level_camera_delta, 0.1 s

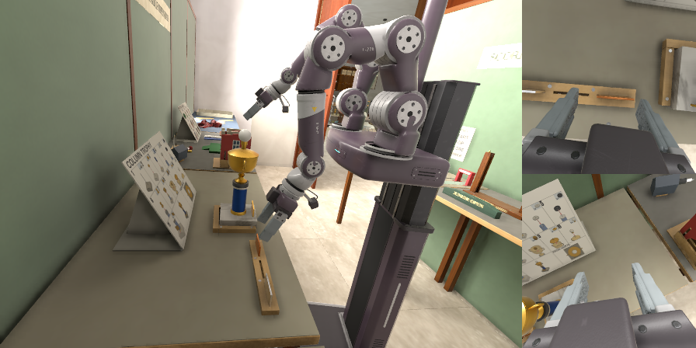R -37 126 1094, -65 75 10, 14 -1 99, 64. L 51 382 639, -45 89 -3, -6 0 100, 84. Base. Camera 484, 4 33 94, 99 -11 0

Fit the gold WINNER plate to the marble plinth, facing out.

done
